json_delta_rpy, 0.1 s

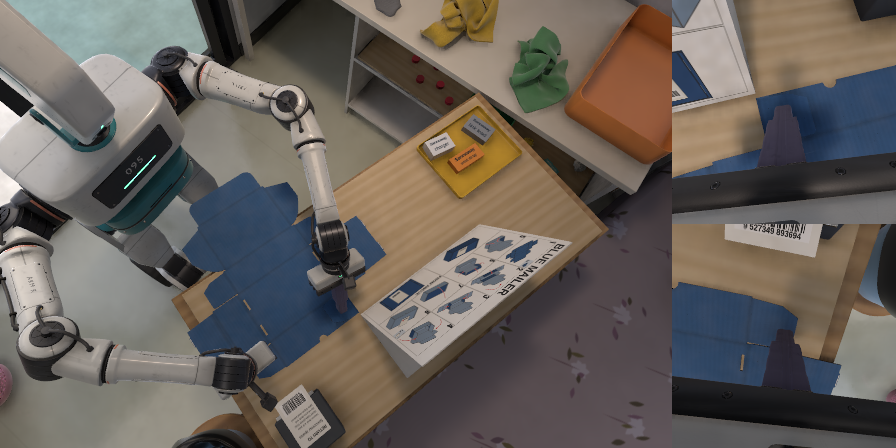R 596 -196 46, 2 4 -100, -28 -96 -4, 0. L 682 39 35, 37 -31 -87, -44 -89 13, 0. Base. Camera 698 -98 1113, -13 27 -95, 82 57 5

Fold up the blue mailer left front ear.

{"right": {"position": {"x": -1.6, "y": -4.4, "z": -0.7}}}
